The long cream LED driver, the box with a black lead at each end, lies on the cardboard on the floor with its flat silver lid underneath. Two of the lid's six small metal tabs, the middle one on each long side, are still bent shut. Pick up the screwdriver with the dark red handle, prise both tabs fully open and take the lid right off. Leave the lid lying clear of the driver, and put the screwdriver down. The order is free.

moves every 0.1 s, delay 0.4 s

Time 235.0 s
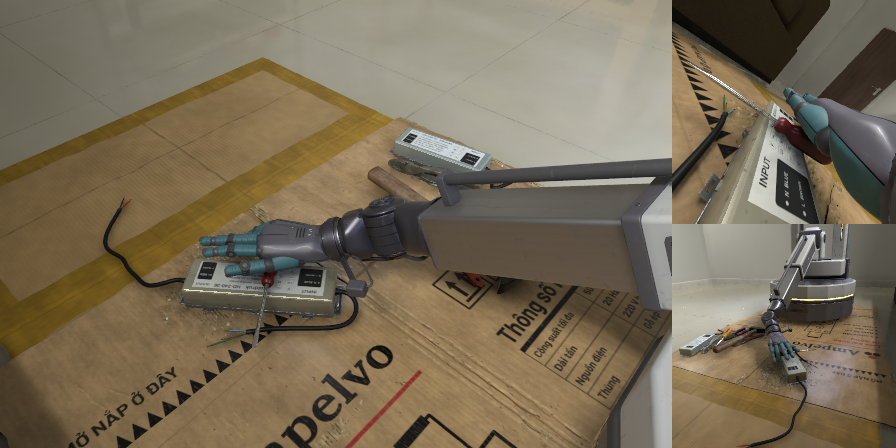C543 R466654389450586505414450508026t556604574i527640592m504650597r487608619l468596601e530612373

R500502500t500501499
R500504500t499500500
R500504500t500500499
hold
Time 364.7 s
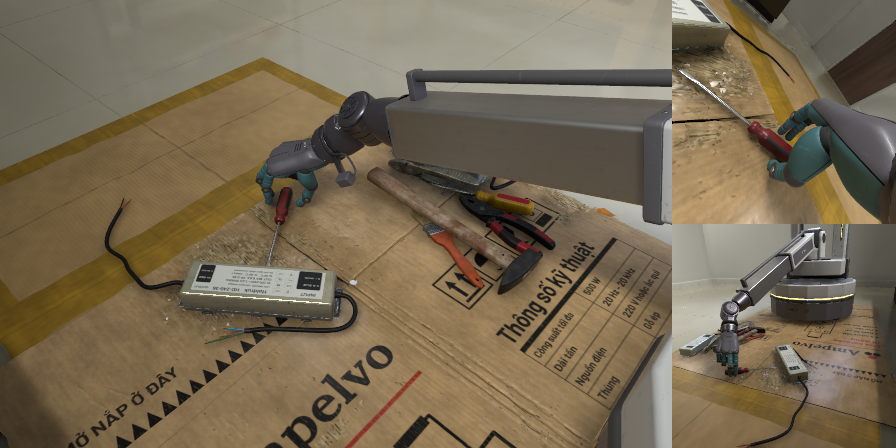C543 R473652437486598514402484509042t515520622i523576623m506576623r491531579l482532571e522598413

Rt500504500i500496500m500495500
Rt500504500i500496500m500495500
Rt500504500i500496500m500495500
Rt500504500i500496500m500494500
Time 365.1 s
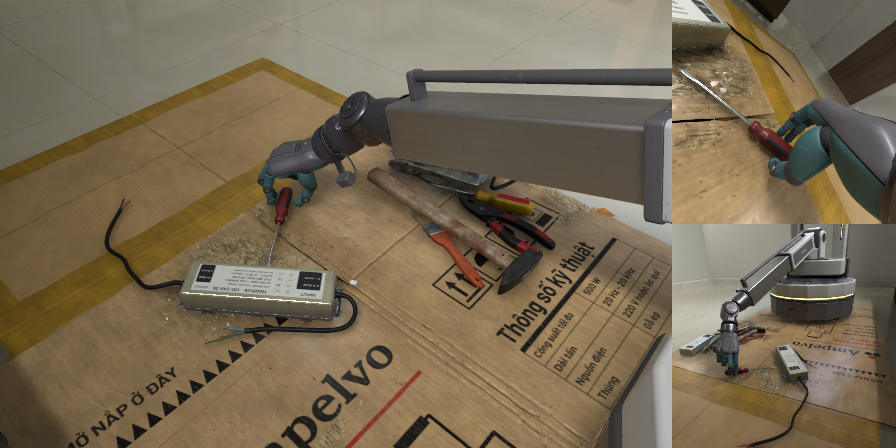C543 R473652437486598514402484509032t515524622i523572623m506570623r491531579l482532571e522599413

Rt500505500i500496500m500494500
Rt500500499i500496500m500500499
Rt500500499i500495499
Rt501511497m500493497r500500499l501500500
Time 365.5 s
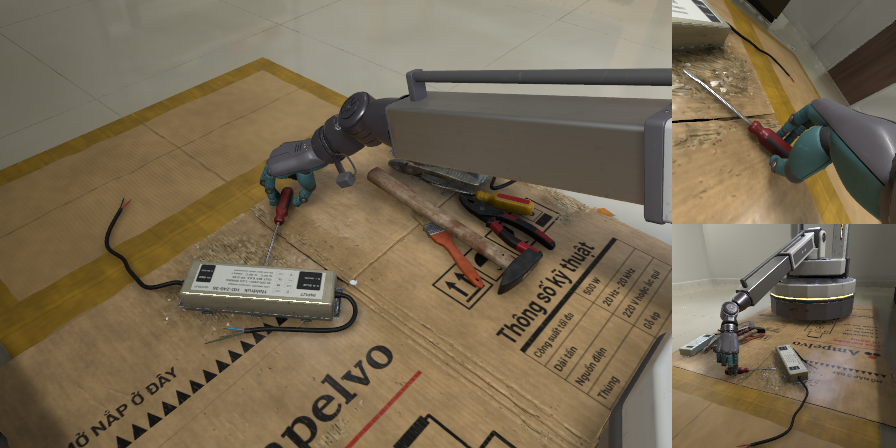C543 R473652437486598514402484509022t515528622i523567623m506564623r491531579l482532571e522599413

Rt503529489i498488497m499483494r500499496l501500497
Rt506543477i497481493m499477489l502499496
Rt507545473i497477492m498475487r500499496
Rr500499496l502500496
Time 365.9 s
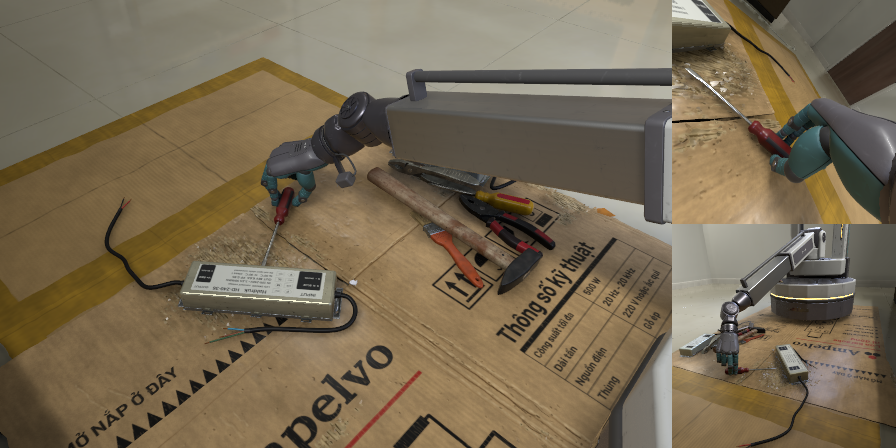C543 R473653437486598514402484509021t515528622i524563623m506564623r491531579l482532571e522599413

Rt507543474r500499496l502499496
Ri493479492m498475486r500499496l501499496
Rt508544473r500499496l501499496
hold
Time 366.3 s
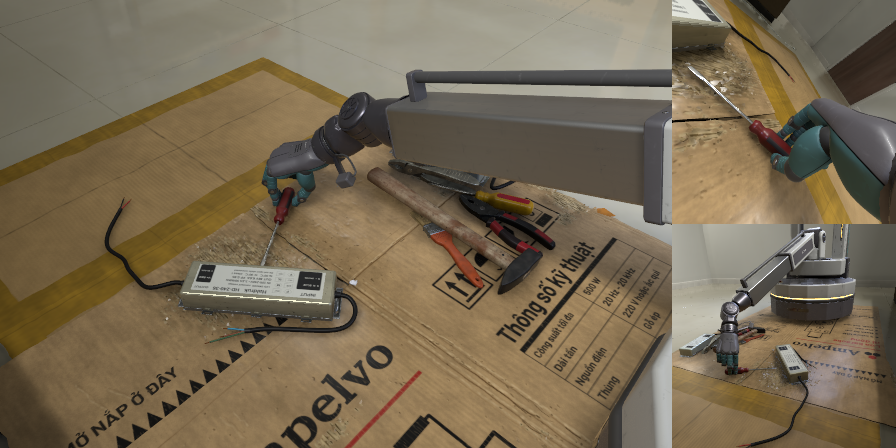C543 R473653437486598514402484510016t515531622i526562623m506562623r491530575l483531567e522598413

Rr500499496l501500497
hold
Rt504543473i501477491m499477487r500499496
Rr500500496l500501499
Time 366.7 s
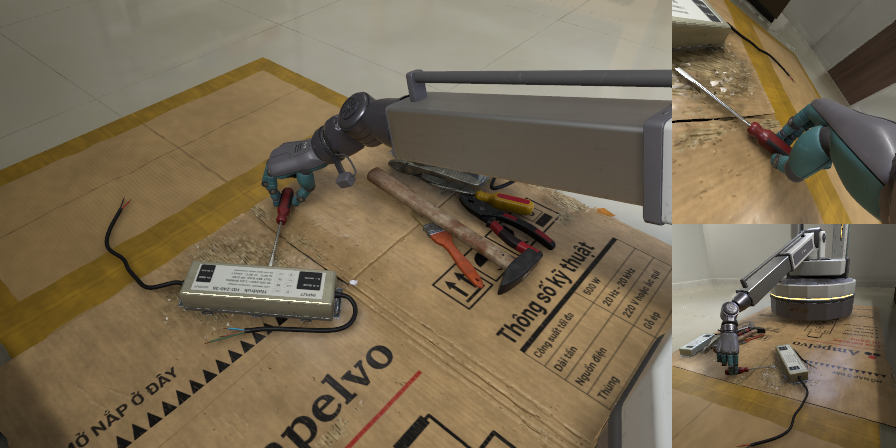C543 R473653437486598514402484509016t515531622i520562623m506561623r492529571l484530561e522598413

hold
Rt503544473i494480492r500500497l500501499
Ri493482494r500500497
hold
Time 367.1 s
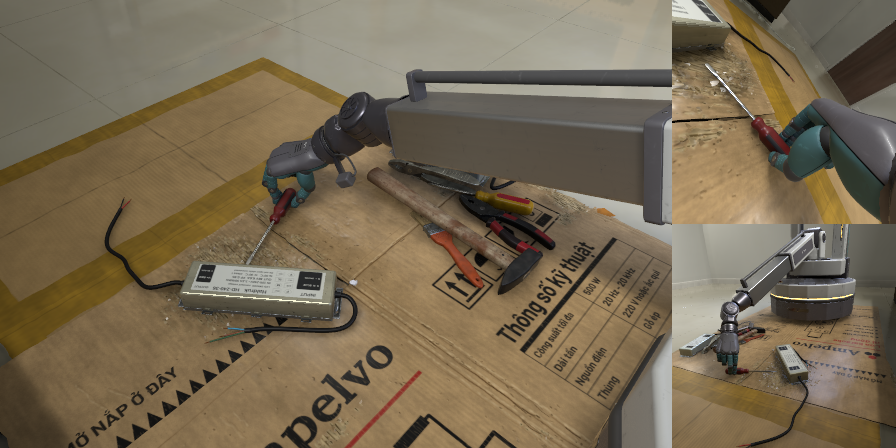C543 R473653437486598514402484509016t518531622i524563623m506560623r492528568l484530559e522599413

hold
Ri495480493r500501498
hold
R500502500
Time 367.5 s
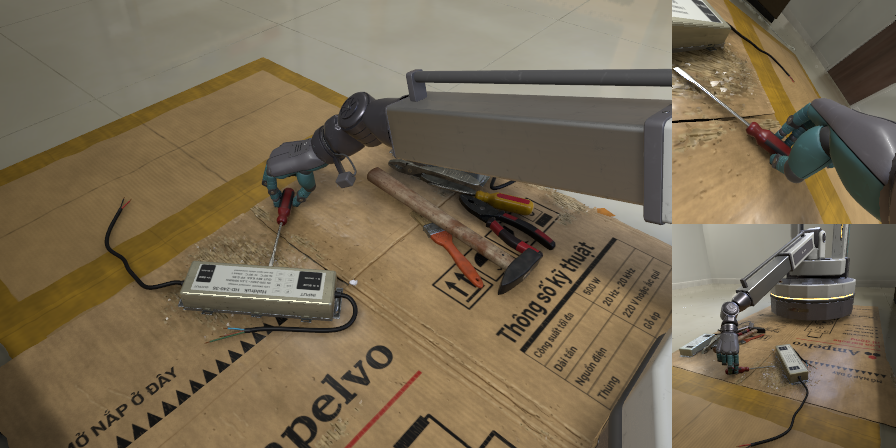C543 R473653437486598514402484510016t515530622i525561622m505560623r492528565l483531557e522599413

hold
hold
Rt497516497i500491498m499495500
Rt497518497i500489498m499492500
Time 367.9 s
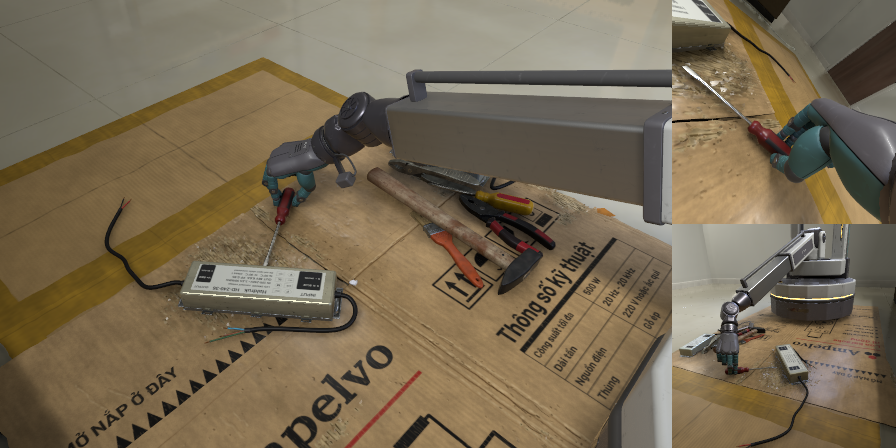C543 R473653437486598514402484509016t516530622i521562623m505560623r492529564l483531556e523598413

Ri500488497m499491499
Rt499518496i499487497m500487497
Rt499518495i499487496
Rt499518496
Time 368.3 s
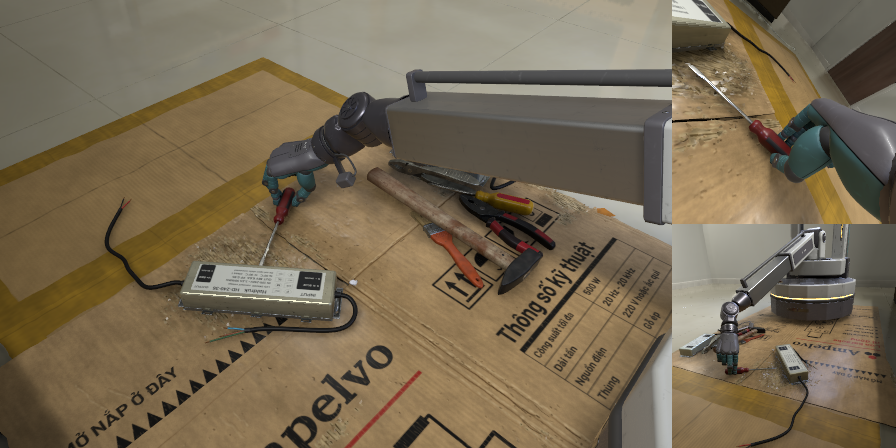C543 R473653437486598514402484509017t515530623i521563623m504562624r492529564l483531556e522599413

hold
hold
hold
hold
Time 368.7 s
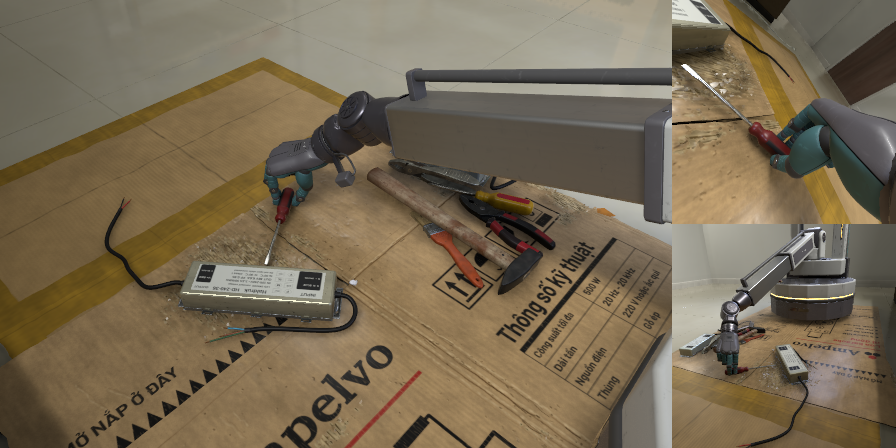C543 R473652437486598514402484510017t514529624i522562623m502561626r492529564l483531556e522598413

hold
hold
R505500500502503498500
R510495499503507495500
